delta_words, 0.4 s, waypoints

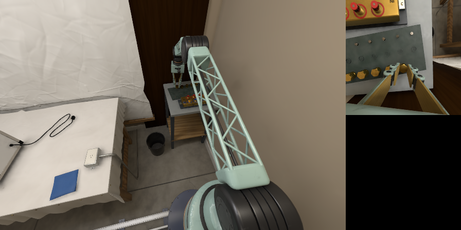R 44 798 1079, 0 100 1, -100 0 3, 28. Camera 859, 0 77 64, 100 0 0

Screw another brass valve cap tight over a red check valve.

R right 15 up 39 near 27 ccw 16 close 10
